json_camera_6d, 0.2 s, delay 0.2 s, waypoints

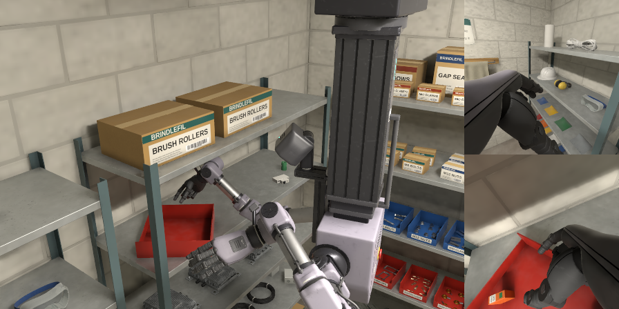R -231 200 1942, -54 81 -21, -34 1 94, 45, tips 15 6 124, 24 88 125, 5 44 74, -11 40 66, -27 37 60. L -66 283 1222, -56 54 63, 74 -2 68, 96, tips 15 12 123, 26 -105 124, 5 -106 125, -16 -106 122, -40 -102 103. Base. Camera 2400, -3 -92 -38
{"right": {"position": [-0.231, 0.200, 1.942], "rotation": [-0.767, -0.583, -0.269, -0.340, 0.013, 0.940], "gripper": 0.045, "thumb": [0.015, 0.006, 0.124], "index": [0.024, 0.088, 0.125], "middle": [0.005, 0.044, 0.074], "ring": [-0.011, 0.040, 0.066], "little": [-0.027, 0.037, 0.060]}, "left": {"position": [-0.066, 0.283, 1.222], "rotation": [-0.381, -0.839, 0.388, 0.736, -0.021, 0.677], "gripper": 0.096, "thumb": [0.015, 0.012, 0.123], "index": [0.026, -0.105, 0.124], "middle": [0.005, -0.106, 0.125], "ring": [-0.016, -0.106, 0.122], "little": [-0.040, -0.102, 0.103]}, "base": [0.000, 0.000, 0.000]}

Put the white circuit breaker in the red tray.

{"right": {"position": [-0.191, 0.201, 1.975], "rotation": [-0.789, -0.603, -0.115, -0.198, 0.072, 0.978], "gripper": 0.060, "thumb": [0.015, -0.006, 0.124], "index": [0.025, 0.099, 0.125], "middle": [0.005, 0.044, 0.074], "ring": [-0.012, 0.040, 0.066], "little": [-0.027, 0.037, 0.060]}, "left": {"position": [-0.066, 0.283, 1.222], "rotation": [-0.381, -0.839, 0.389, 0.736, -0.020, 0.677], "gripper": 0.096, "thumb": [0.015, 0.012, 0.123], "index": [0.026, -0.105, 0.124], "middle": [0.005, -0.106, 0.125], "ring": [-0.016, -0.106, 0.122], "little": [-0.040, -0.102, 0.103]}, "base": [0.000, 0.000, 0.000]}
